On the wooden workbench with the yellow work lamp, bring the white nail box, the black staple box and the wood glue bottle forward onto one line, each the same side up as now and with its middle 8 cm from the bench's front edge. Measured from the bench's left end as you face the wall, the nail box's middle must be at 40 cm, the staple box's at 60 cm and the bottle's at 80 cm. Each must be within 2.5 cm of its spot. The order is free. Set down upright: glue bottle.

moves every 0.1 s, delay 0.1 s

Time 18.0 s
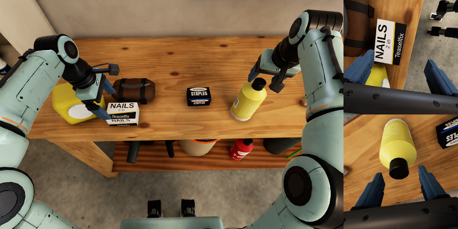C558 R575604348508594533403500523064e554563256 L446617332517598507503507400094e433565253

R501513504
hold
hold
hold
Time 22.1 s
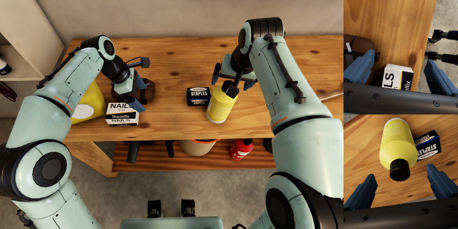C558 R548603344508594534403500523094e544560251 L475624345536593505504504400094e442569266

R499466469 L568515530499499486500
R500475468 L568515530499500486500
R501483470 L568515530499500486500
R501491479 L566515529499500487500
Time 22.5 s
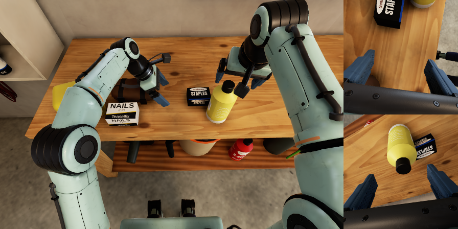C558 R547592335508594534403500523094e548559244 L497629355550587504504502400094e450576278

L563515528499500487500
L555513524500500489500
L545511520500499490500
L529506513
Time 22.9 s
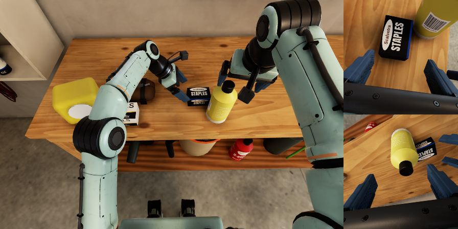C558 R548591331508594534403500523094e549558240 L516634363561579503504500400094e459587289

L515503507
hold
hold
hold
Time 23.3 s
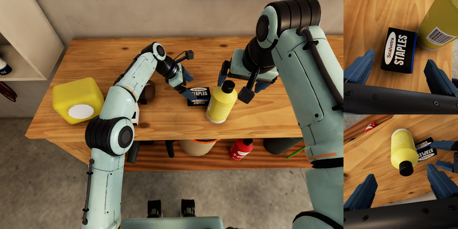C558 R548591331508594533403500523094e549558240 L522635366564577503505500400094e463592292

L508508501
L516517501
L524527502
L526530502
L525529501
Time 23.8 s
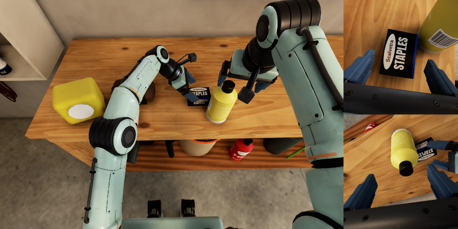C558 R548591331508594533403500523094e549558240 L526639366564577503505500400094e465593293

L522526501
L517520500
L512515500
L507509500
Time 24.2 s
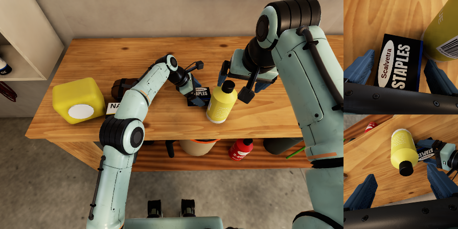C558 R548591331508594533403500523094e549558240 L533648366564577503505500400094e469597295

hold
hold
L500500500500501500476
hold
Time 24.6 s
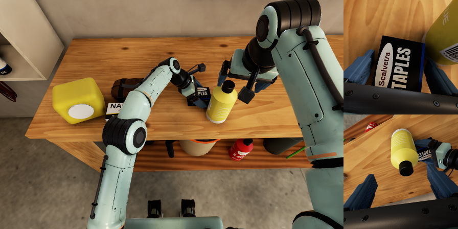C558 R548591331508594533403500523094e549558240 L535650366564577503505500400094e469598295

L500500501
hold
L500499500
L500495500500500500495
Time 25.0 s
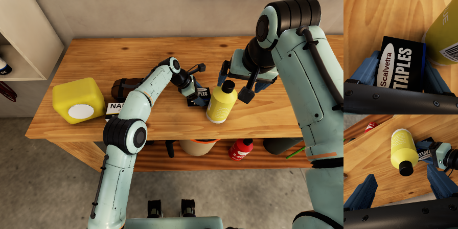C558 R548591331508594533403500523094e549558240 L535650366564577503504500400074e470599295

L500489500
L500481500
L500476500
L500481500
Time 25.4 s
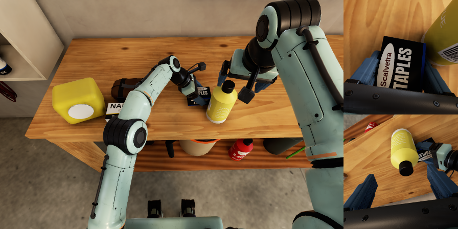C558 R548591331508594533403500523094e549558240 L535647366564577503504500400073e470598295

L500488500
hold
hold
hold
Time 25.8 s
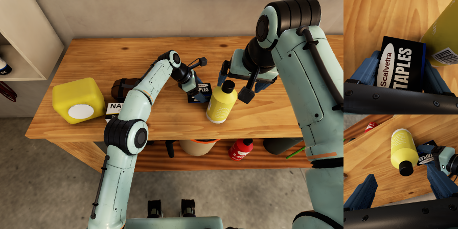C558 R548591331508594533403500523094e549558240 L535643366564577503504500400073e470598295

L490499493500500500504
L480499485
L467498476
L458498469500501500500
L451499464
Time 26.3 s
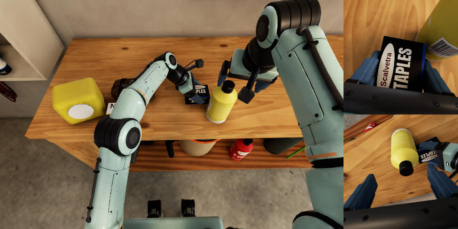C558 R548591331508594533403500523094e549558240 L530643363564577503505500400073e465592291

L448500461
L449502462500501500500
L453505465
L462511472499501500500
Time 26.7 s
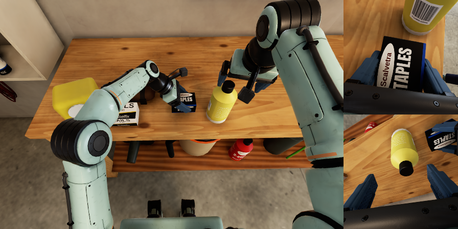C558 R548591331508594533403500523094e549558240 L514643351564577503504500400073e452580282

L472516479
L483518488
L492516494500501500500
L497511498
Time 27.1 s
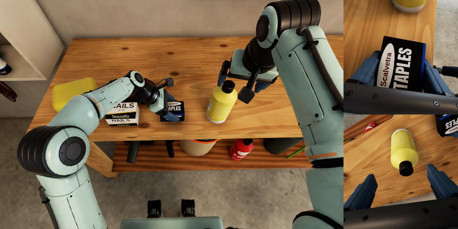C558 R548591331508594533403500523094e549558240 L504648343564577502503500400073e444576276

hold
hold
hold
L500501500500500500521
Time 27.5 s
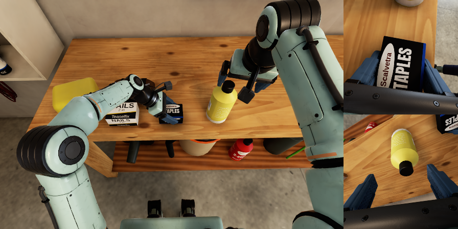C558 R548591331508594533403500523094e549558240 L503650343564577502502500400073e444576277

hold
hold
hold
L499499499
L493491499
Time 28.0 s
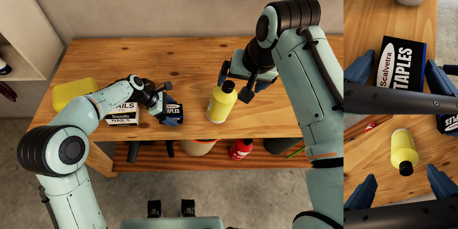C558 R548591331508594533403500523094e549558240 L503650343564577502502500400094e444576277

L485481499
L477469497
L473460494
L475455487
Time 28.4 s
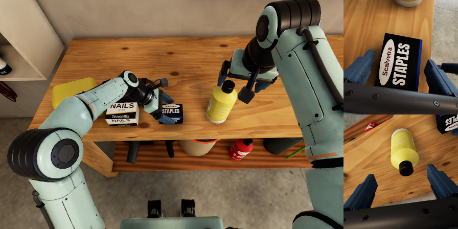C558 R548591331508594533403500523094e549558240 L499644343564577502502500400094e442575274

L481454482
L489458478
L495466478
L498478485
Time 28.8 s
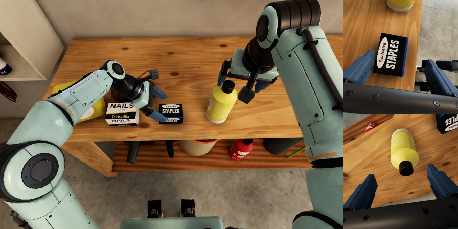C558 R548591331508594533403500523094e549558240 L493630337564577502503500400094e439570266

L500489492
hold
hold
hold
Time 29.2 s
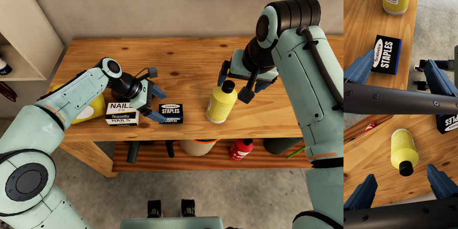C558 R548591331508594533403500523094e549558240 L492626334564577502502500400094e437568262

hold
hold
hold
hold
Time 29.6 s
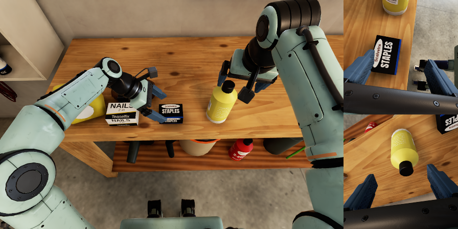C558 R548591331508594533403500523094e549558240 L493626334564577502502500400094e437568262

hold
hold
hold
hold
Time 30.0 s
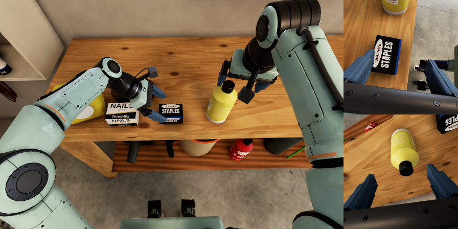C558 R548591331508594533403500523094e549558240 L493626334564577502502500400094e437568262

done
